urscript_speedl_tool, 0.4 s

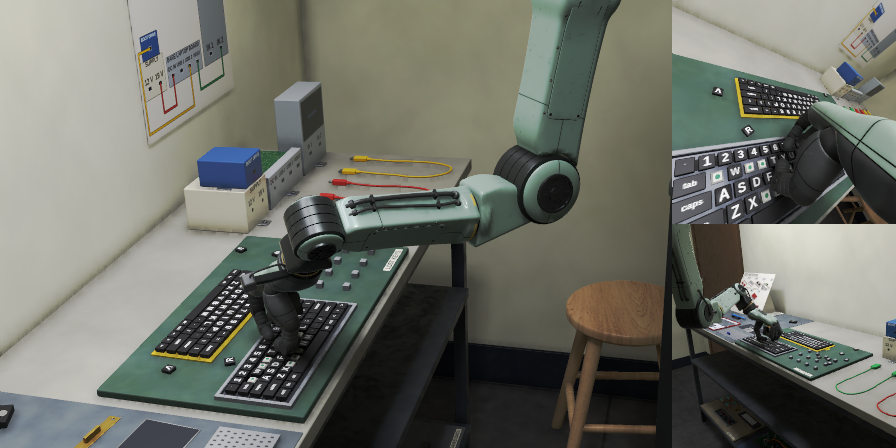R -140 760 1350, 0 100 0, -47 0 88, 8, tips 22 36 129, 24 73 131, 8 54 75, -13 51 67. Camera 782, -3 39 92, 100 7 0

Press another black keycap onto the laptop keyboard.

speedl(in_tool([-0.001, -0.002, -0.009, 0.00, 0.00, 0.00]), a=5)
rq_move(226)
set_thumb([0.000, -0.006, 0.000])
set_index([-0.003, 0.013, 0.002])
set_middle([0.000, 0.000, 0.000])
set_ring([0.000, 0.000, 0.000])
